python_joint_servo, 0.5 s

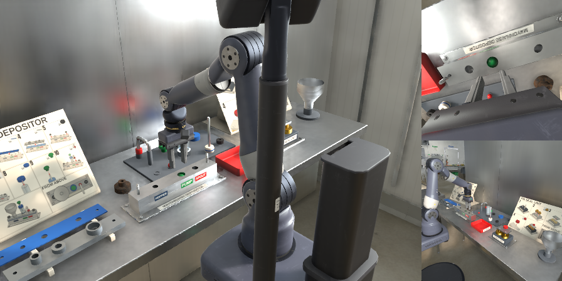R joints -3 20 98 0 62 3, 436 17 996, 0 -1 -100, 1 100 -1, 38. Torso joints 497. Base. Camera -495 692 1647, 67 -59 -45, -67 -74 -2
arm.servo_j([-0.046, 0.346, 1.718, -0.006, 1.081, 0.060])
arm.gripper.move(0.038)
torso.move(0.497)
base.move(0.000, 0.000, 0.000)

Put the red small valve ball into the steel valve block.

arm.servo_j([0.035, 0.603, 1.436, -0.007, 1.105, -0.020])
base.move(0.000, 0.000, -0.001)
